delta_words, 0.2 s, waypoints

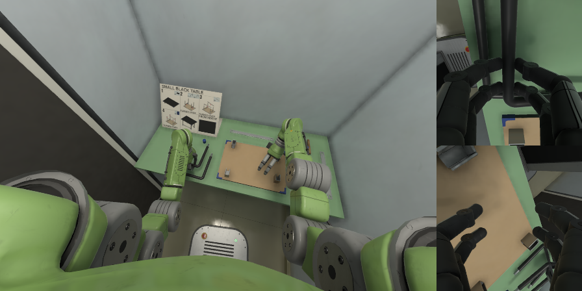R 254 721 342, -35 84 -42, -55 -54 -63, 66, tips 18 -41 146, 18 41 146, -18 41 146, -18 -41 147. L -160 764 385, 0 100 0, 29 0 96, 10, tips 18 12 146, 18 -14 145, -18 -14 145, -18 12 145. Base. Camera 832, 0 83 56, 100 0 0

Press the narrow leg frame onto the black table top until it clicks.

R right 0 open 1t500500500i500500500m500500500r500500500 L up 23 tipaway 0 close 10t500471482i500541473m500540473r500461474 B500500500
